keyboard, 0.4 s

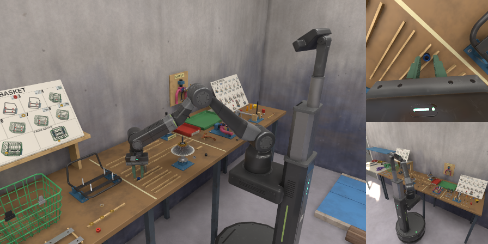R -239 784 1196, 0 100 0, -100 0 -7, 27. Base. Camera 812, 0 38 93, 100 1 0

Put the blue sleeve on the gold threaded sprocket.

> f7
